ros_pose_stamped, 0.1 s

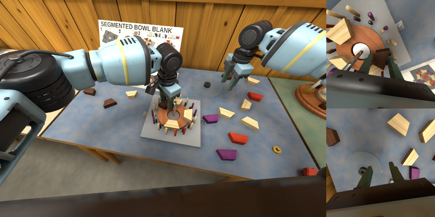R 606 -332 91, 0 0 -100, -100 -7 0, 47. L 542 -42 56, 0 1 -100, 86 51 0, 43. Base. Head -4 53. Camera 207 -5 456, 60 -4 -80, -7 -100 0
right_pose: {position: {x: 0.6060, y: -0.3319, z: 0.0912}, orientation: {x: -0.731, y: 0.682, z: -0.002, w: 0.001}}
right_gripper: {position: 0.0470}
left_pose: {position: {x: 0.5421, y: -0.0423, z: 0.0564}, orientation: {x: -0.496, y: -0.869, z: -0.002, w: 0.003}}
left_gripper: {position: 0.0430}
base: {forward: 0.0000, left: 0.0000, turn_left: 0.000}
head: {pan: -0.070, tilt: 0.920}

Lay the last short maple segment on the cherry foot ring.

left_pose: {position: {x: 0.5421, y: -0.0422, z: 0.0664}, orientation: {x: -0.496, y: -0.869, z: -0.002, w: 0.003}}
left_gripper: {position: 0.0480}
head: {pan: -0.067, tilt: 0.919}
